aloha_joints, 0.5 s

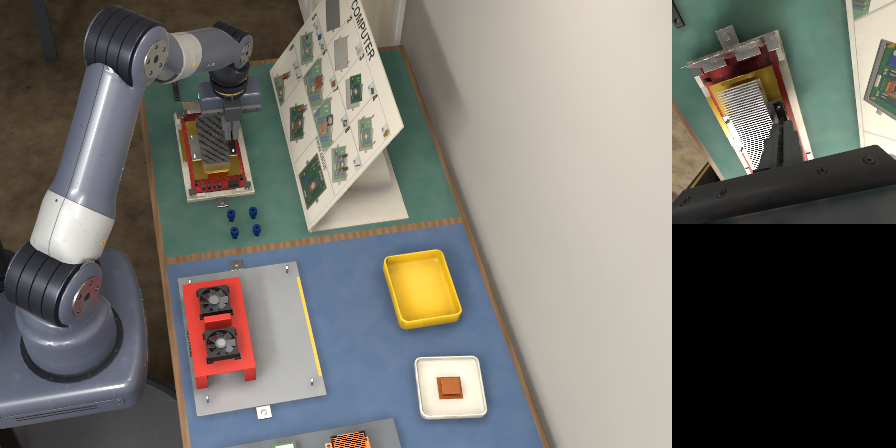R joints -51 47 77 0 57 -39, 380 397 877, 0 0 -100, 100 0 0, 4. Torso joints 484. Base. Camera 236 -845 2269, 17 57 -80, 98 -21 6
[-0.890, 0.815, 1.337, 0.005, 0.991, -0.680, 0.03, 0.484, 0.000, 0.000, 0.000]

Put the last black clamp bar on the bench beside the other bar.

[-0.918, 0.797, 1.275, 0.005, 1.072, -0.652, 0.00, 0.484, 0.000, 0.000, 0.000]
